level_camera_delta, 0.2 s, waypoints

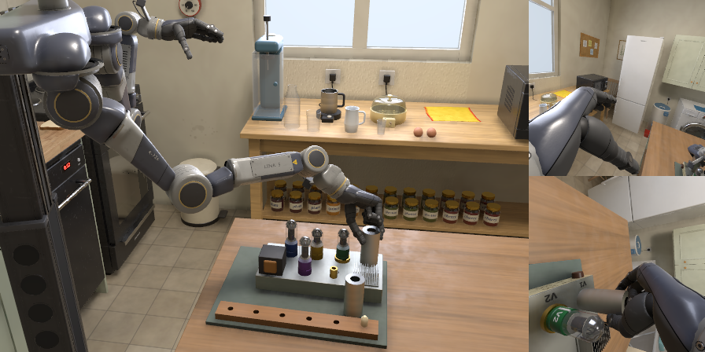R 246 671 1081, 21 83 -51, 92 0 39, 21, tips 11 23 123, 14 73 124, 6 45 63, -10 43 56, -22 42 51. L -178 285 1520, 68 54 -50, -73 38 -57, 96, tips 15 12 123, 21 -106 124, 4 -106 125, -13 -107 122, -28 -104 102. Base. Camera 797, -1 42 91, 100 2 0

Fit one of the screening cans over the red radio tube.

R498517499500500501486t509543481i509454478m500500501r500499500l501499501 L502500499500500500500 B501500500
